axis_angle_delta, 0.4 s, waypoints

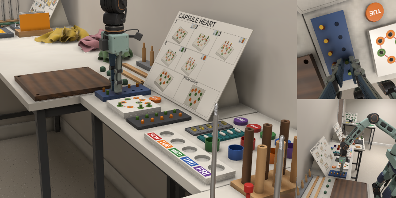R 573 81 44, 0 -1 -100, -8 -100 1, 16. Base. Camera -197 -1340 535, 51 80 -32, 84 -54 0

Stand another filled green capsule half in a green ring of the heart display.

position: -0.1 0.0 -0.1; gripper: 0.0
base: 0.0 0.0 0.0
